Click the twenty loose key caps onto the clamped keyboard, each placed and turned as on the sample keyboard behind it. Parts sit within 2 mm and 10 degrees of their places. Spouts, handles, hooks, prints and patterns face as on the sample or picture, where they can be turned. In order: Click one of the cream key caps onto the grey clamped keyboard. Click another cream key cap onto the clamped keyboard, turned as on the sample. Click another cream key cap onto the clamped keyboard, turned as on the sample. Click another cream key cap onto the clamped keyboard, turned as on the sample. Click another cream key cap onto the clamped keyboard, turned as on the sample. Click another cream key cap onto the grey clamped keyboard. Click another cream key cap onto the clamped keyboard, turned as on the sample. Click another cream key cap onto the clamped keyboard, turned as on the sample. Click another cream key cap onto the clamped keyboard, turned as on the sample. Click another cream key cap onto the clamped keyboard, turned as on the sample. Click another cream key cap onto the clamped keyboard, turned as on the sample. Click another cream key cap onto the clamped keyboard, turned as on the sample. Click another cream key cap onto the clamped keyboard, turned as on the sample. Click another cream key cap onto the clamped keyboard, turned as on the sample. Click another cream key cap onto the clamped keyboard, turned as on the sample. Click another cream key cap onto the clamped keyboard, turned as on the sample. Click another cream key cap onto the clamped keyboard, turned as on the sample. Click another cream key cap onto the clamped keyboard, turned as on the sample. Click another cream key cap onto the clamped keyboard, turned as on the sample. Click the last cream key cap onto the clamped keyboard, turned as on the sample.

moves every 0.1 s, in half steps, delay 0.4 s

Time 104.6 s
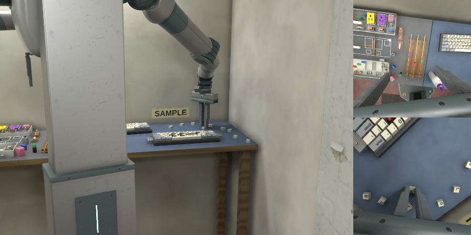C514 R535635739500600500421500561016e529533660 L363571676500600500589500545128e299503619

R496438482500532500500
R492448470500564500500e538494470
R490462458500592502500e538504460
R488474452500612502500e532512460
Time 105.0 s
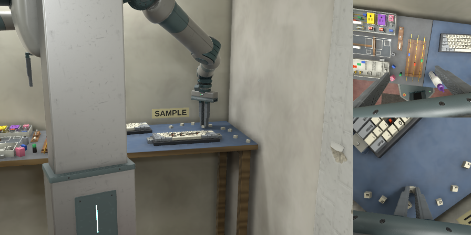C514 R535632739500600500421500561016e531532659 L363571676500600500589500545128e299503619

R490482450500622502500
R490490448498626500500
R488496448498626500500
R488496448500626500500
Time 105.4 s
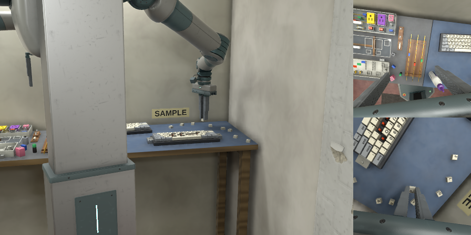C514 R534623735500600500443500582016e539529653 L363571676500600500589500545128e299503619

R488496446500628500500
R488496446500630500500
R488498444500632502500
R488498444500632502500
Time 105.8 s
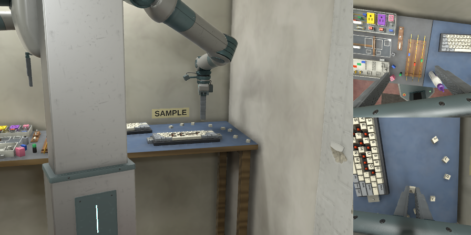C514 R532621727500600500512500599016e545530646 L363571676500600500589500545128e299503619

R488498444500634502500
R486498444498636500500
R486498444498638500500e492548448
R486498444498638500500
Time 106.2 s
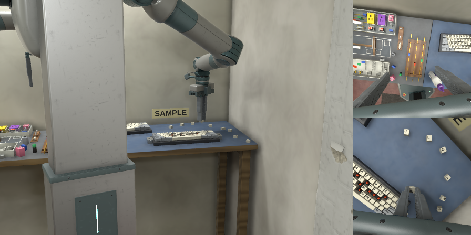C514 R530621718500600501583499556016e550532635 L363571676500600500589500545128e299503619

R488500444500638500500
R488504444500638500500
R488508444500634500500
R488512450500622500500
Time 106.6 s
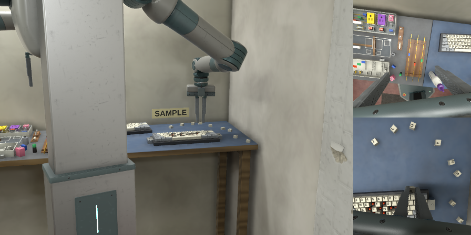C514 R528621710500600500600500490016e550537629 L363571676500600500589500545128e299503619

R492514462500594500500
R494512474500562500500
R498508486500532500500
hold
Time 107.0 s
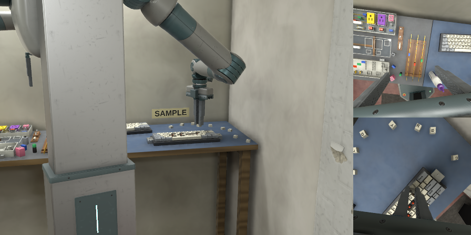C514 R526622699500600500554500416016e545550615 L363571676500600500589500545128e299503619

hold
hold
hold
hold
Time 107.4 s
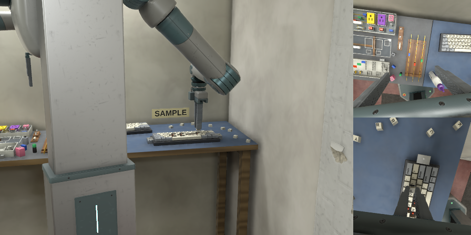C514 R525624696500600500522500402016e542555611 L363571676500600500589500545128e299503619

R498496498
hold
R498498498
R498498498
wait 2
R498506498
R496516498
R498520498
R498518500
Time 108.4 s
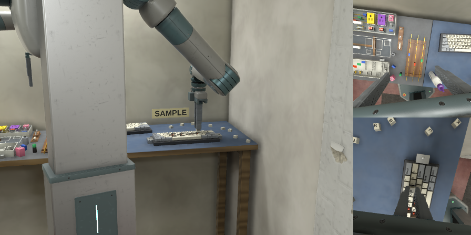C514 R525625696500600500521500402016e541555611 L363571676500600500589500545128e299503619

R500512500
R500508498
hold
R500500496500500498510
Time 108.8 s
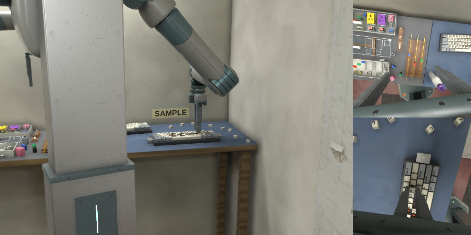C514 R524628696500600500521500402016e541556611 L363571676500600500589500545128e299503619

R498498498500500500505
hold
hold
hold
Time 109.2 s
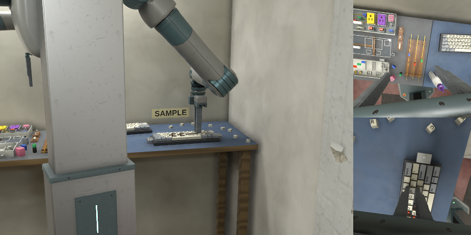C514 R525629696500600500521500402018e540556612 L363571676500600500589500545128e299503619

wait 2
R500492498
R500488496
R504486484
R506490470
R504502472
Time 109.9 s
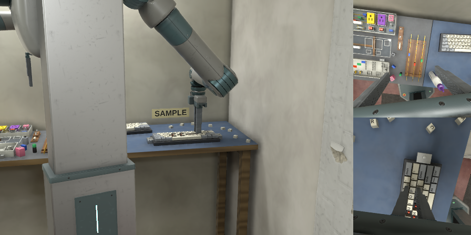C514 R524629696500600500520500402021e540556612 L363571676500600500589500545128e299503619

R502514482
R498518494
R498516498
R498514498
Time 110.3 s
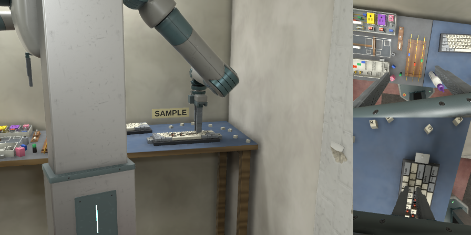C514 R525628694500600500521500402021e541556610 L363571676500600500589500545128e299503619

R498514498500500500500
hold
hold
hold
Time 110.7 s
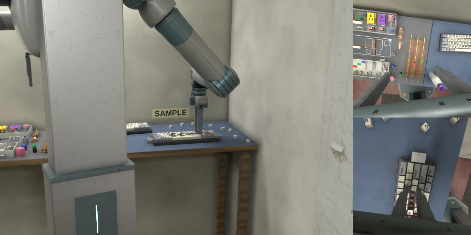C514 R525629692500600500520500402021e541556609 L363571675500600500589500545128e299503619

R500494496
R502476498500502500512
R514464500500508500500
R532458502502516498500
R568468506502532494500
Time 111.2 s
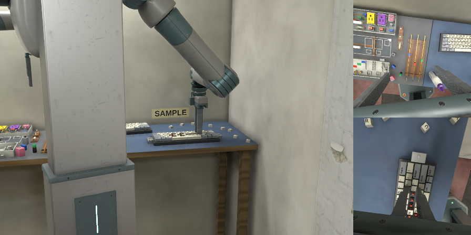C514 R525629692500600500520500402021e541556609 L363571675500600500589500545128e300503619

R602478512500546490500
R630488518500558488500
R640496520498564488500
R640506520498566488500e502484542
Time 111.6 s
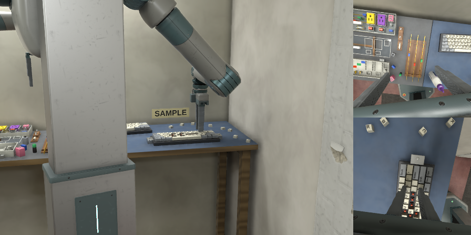C514 R527625693500600500517500401033e542555608 L363571676500600500589500545128e299503619

R632514518498562488500e500482552
R606518514498550490500
R576520508500536492500
R540532504
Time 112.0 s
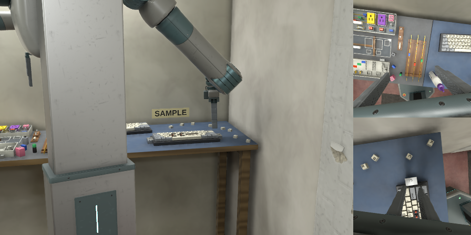C514 R547623695506600499486500401033e543553611 L363571676500600500589500545128e299503619

R518544500
R504544500500502498500
R500534498
R498520498
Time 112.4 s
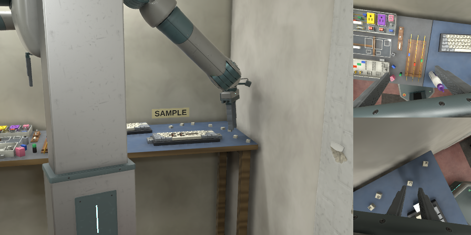C514 R567627698510599494455499411033e543551619 L363571676500600500589500545128e299503619

hold
hold
hold
hold
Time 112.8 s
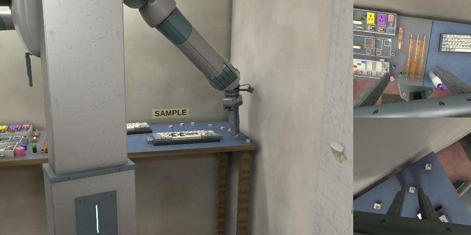C514 R569633699510599494453500412033e541552621 L363571676500600500589500545128e299503619

R500496498500500500478
hold
hold
hold
hold
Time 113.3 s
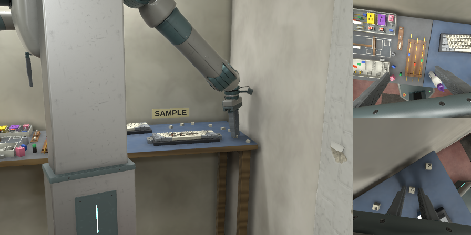C514 R568635698511599494453500412033e540553621 L363571676500600500589500545128e299503619

R498498496502500500494
hold
hold
hold
hold
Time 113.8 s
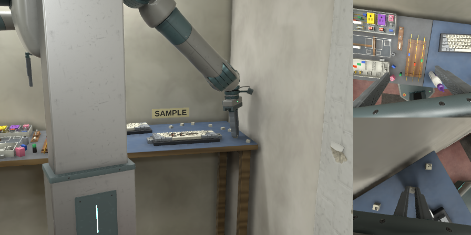C514 R569635699510599494453500412016e540553621 L363571676500600500589500545128e299503619

R500480498
R500462498
R500448498
R498448496500498500500
R490452494500488500500
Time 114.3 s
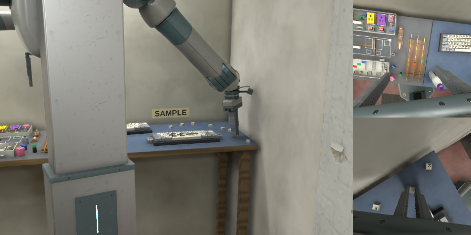C514 R568635698511599495453500412016e540553620 L363571676500600500589500545128e299503619

R480456492500472500500
R460464490500440502500
R444472484500412506500e536476460
R428482480500390510500e540470458
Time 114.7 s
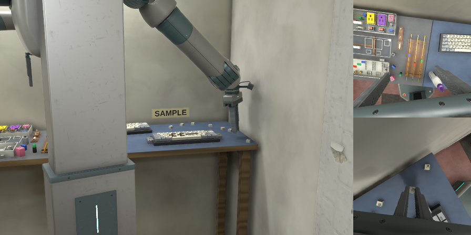C514 R569628698511599495453501412016e543551619 L363571676500600500589500545128e299503619

R422488476498382514500
R418494476496378514500
R418496476494376514500
R418498476494376510500
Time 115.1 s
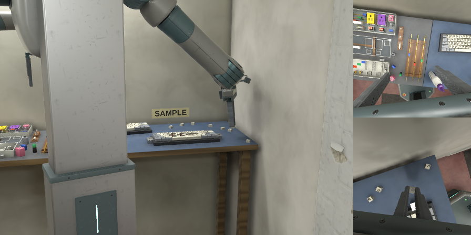C514 R562621697511599499488500401016e549548611 L363571676500600500589500545128e299503619

R420498476494376508500
R420498476496376504500
R420498476498376502500
R418498476498376502500
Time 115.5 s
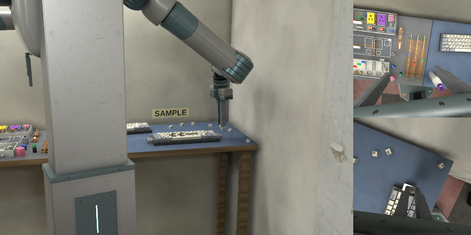C514 R548621693503600502557499418016e554541608 L363571676500600500589500545128e299503619

R420496476500378502500
R420496476500378502500
R420498476504376502500
R420498476506376504500
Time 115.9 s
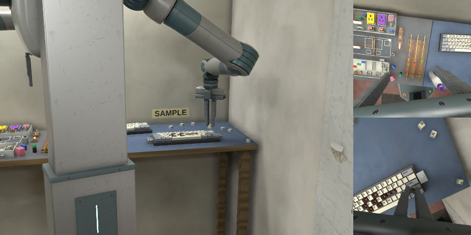C514 R536621690501600500595499468016e558536609 L363571676500600500589500545128e299503619

R420498476508376508500
R420498476508378512500
R420502476506378514500
R422508476504380512500
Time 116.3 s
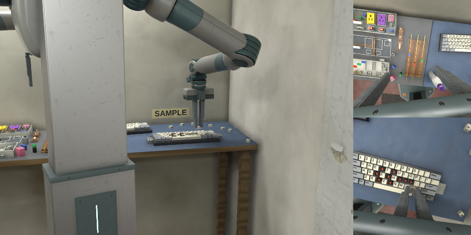C514 R523621687500600501592499539016e561529614 L363571676500600500589500545128e299503619

R426512478502386510500
R442516484502408508500
R458514486500434504500
R478510492500464502500
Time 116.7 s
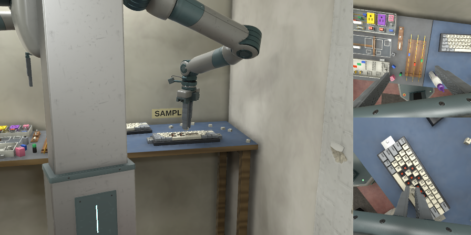C514 R508621683492600503534500594016e563521621 L363571676500600500589500545128e299503619

hold
hold
hold
hold
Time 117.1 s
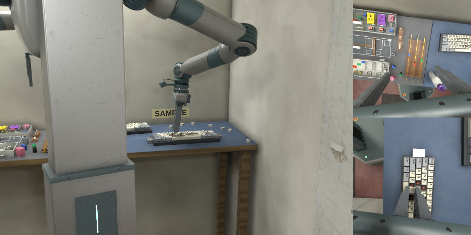C514 R499624681488599498486500599016e561521626 L363571676500600500589500545128e299503619

R500506498
R500512496
R500518496
R500518498
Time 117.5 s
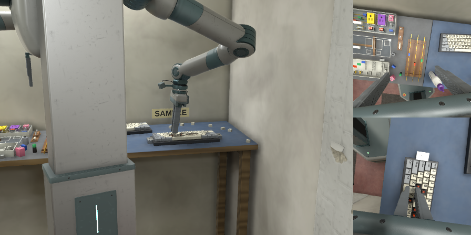C514 R498625680488599498480500598016e560522627 L363571676500600500589500545128e299503619

R500514498
R500508498
hold
R500500498500500500510
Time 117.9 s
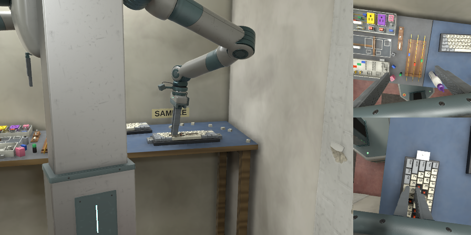C514 R498627680488599497480500598016e559524626 L363571676500600500589500545128e299503619

R500500498500500500505
hold
hold
hold
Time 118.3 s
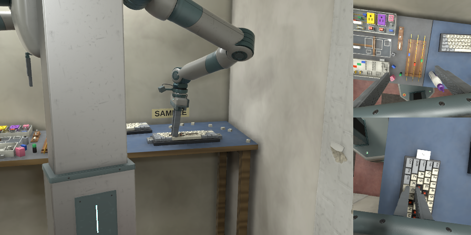C514 R498629680488599498480500598016e559525626 L363571676500600500589500545128e299503619

hold
R498492498e498506496
R498488500502500498500
R496488510504498488500
R494494522506500476500
R494504522506500478500
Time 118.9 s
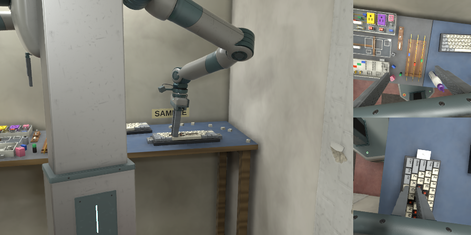C514 R498629680488599497480500598021e559526626 L363571676500600500589500545128e299503619

R494514514
R498518504
R500516498
R500514496500500500500
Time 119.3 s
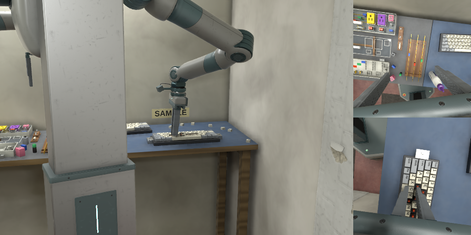C514 R497628682494600499479500598021e557528627 L363571676500600500589500545128e299503619

hold
hold
hold
hold
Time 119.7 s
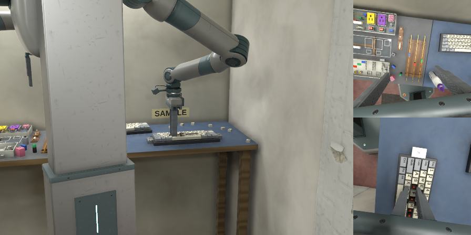C514 R497629684500600500480500598021e554532628 L363571675500600500589500545128e299503619

hold
R500494496
R504474498500500500510
R516462506502496498500
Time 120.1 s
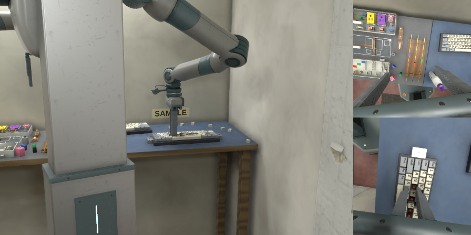C514 R497629684500600500480500598021e554532629 L363571675500600500589500545128e300503619

R534456518502490496500
R570466538504478490500
R604474564504466486500
R630484580506460484500
R642490588508456482500e512448522
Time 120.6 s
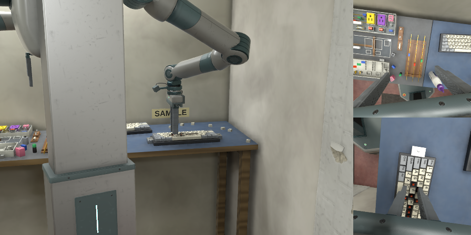C514 R498626685501600500478500598031e555529629 L363572676500600500589500545128e299503619

R646494590510454482500e508460516
R646496588512454482500e506470512
R646498588512454484500e502480510
R646502588514454484500
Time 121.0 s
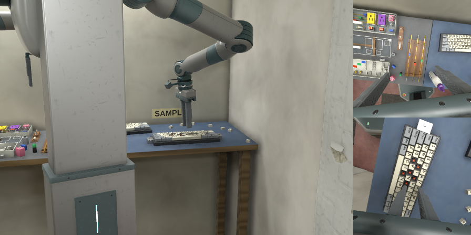C514 R516622696508600503460500592031e558519633 L363571676500600500589500545128e299503619

R644510588514456484500
R638516584516458486500
R608520564514466488500
R576524544510476492500
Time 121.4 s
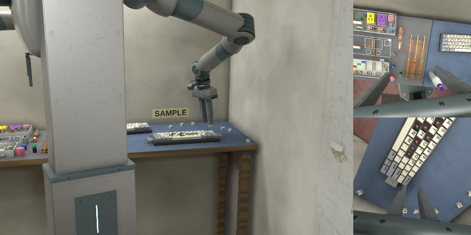C514 R541622711515598512437500578031e560512636 L363571676500600500589500545128e299503619

R538534522
R516544508
R502544500502498498500
R498536498
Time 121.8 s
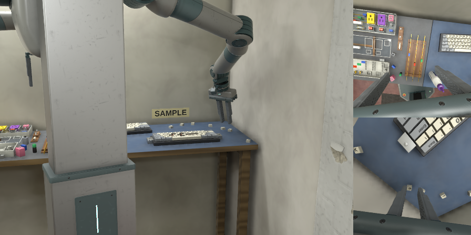C514 R562625725518596523421500561031e559514637 L363571676500600500589500545128e299503619

hold
hold
hold
hold
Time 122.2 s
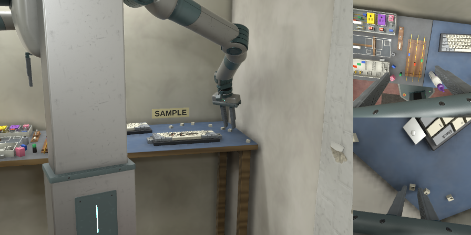C514 R566632727518595525419500558031e555521638 L363571676500600500589500545128e299503619

R498498496502500500480
hold
hold
hold
R500500498500500500494
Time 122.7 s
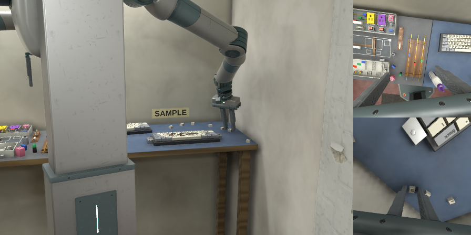C514 R566634727518595525419500558029e554524637 L363571676500600500589500545128e299503619

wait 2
R500478498
R498458496500502500500
R488438488500506500500
R470436472500510500500
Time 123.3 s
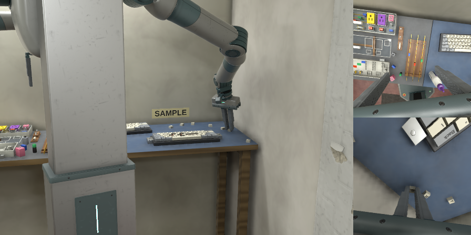C514 R566634727518595526418500558015e554523637 L363571676500600500589500545128e299503619

R438444448500522500500
R408458426498532502500
R386474412498540502500e512482488
R378484406498544502500e504512484
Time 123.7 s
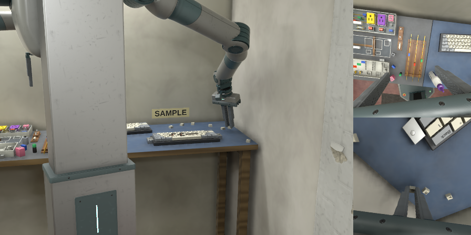C514 R565629727519595526419500559015e557518637 L363571676500600500589500545128e299503619

R376492402500546500500
R376494402500546500500
R374498400500546500500
R374502402500546500500
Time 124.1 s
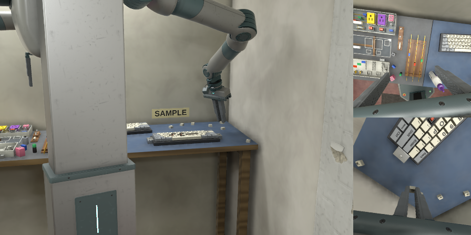C514 R550621715523595522432500573015e561508635 L363571676500600500589500545128e299503619

R376508404500546500500
R382514410500544500500
R406516428500534500500e452598482
R434516450500524500500
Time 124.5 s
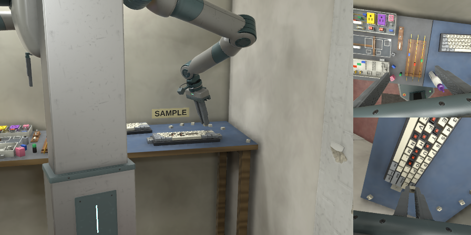C514 R531621700527595516451500587015e560515633 L363571676500600500589500545128e299503619

R464512472
hold
hold
hold
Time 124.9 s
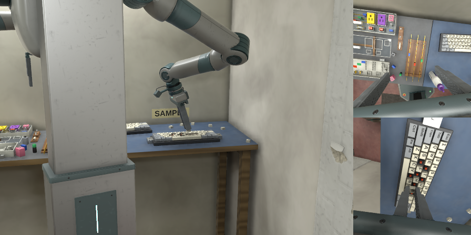C514 R510623684531595508476500597015e552535628 L363571676500600500589500545128e299503619

hold
hold
R498502496
R498508496
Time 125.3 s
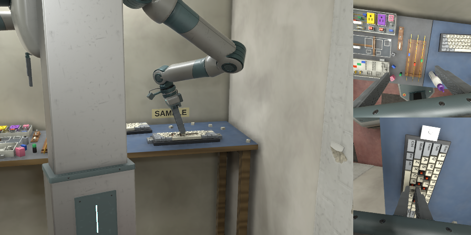C514 R507625682531595507479500598015e551537628 L363571676500600500589500545128e299503619

R498514496
R498516498
R500514498
R500508498500500500500
hold
R500500498500500500510
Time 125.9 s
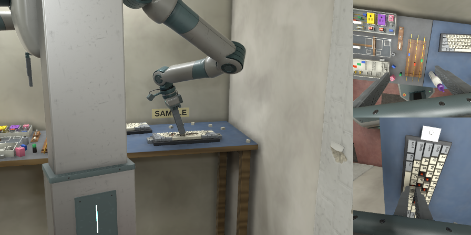C514 R507627682531595507479500598015e550538627 L363571676500600500589500545128e299503619

R500500498500500500506
hold
hold
hold
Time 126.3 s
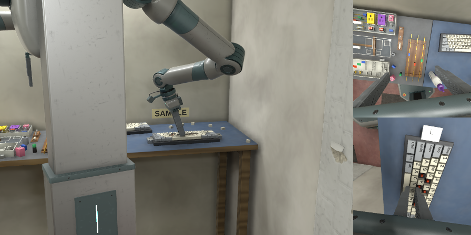C514 R507628682531595507479500598015e550539627 L363571676500600500589500545128e299503619

hold
R500494500
R500488500500502502500
R498490504498502512500
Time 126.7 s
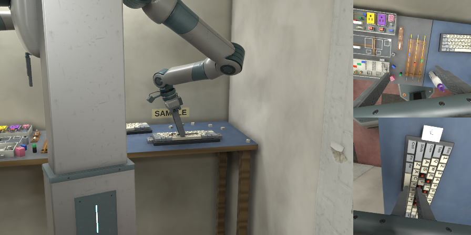C514 R507628682531595506479500598022e550539627 L363571676500600500589500545128e299503619

R498494506496500522500
R498500508494500530500
R498500510494500534500
R498498512494500536500
R498498514494500534500
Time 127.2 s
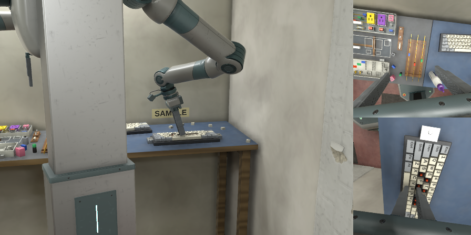C514 R507627683528596505480500598021e550538628 L363571676500600500589500545128e299503619

R498504510496500524500
R498514504498500514500
R498518498
R500516498
